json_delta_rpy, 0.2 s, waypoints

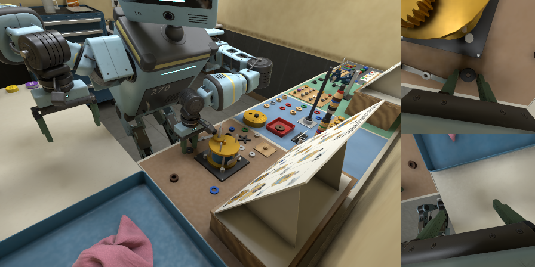R 295 -439 211, 0 0 -100, 0 -100 0, 110. L 375 -97 15, 0 0 -100, 0 -100 0, 42. Base. Camera 862 -513 577, -57 55 -61, 66 75 6

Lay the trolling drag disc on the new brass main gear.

{"right": {"position": {"x": -0.1, "y": 0.0, "z": 0.0}}, "left": {"position": {"x": 0.2, "y": 0.1, "z": -2.0}}, "base": {"forward": 0.0, "left": 0.2, "turn_left": 0.0}}
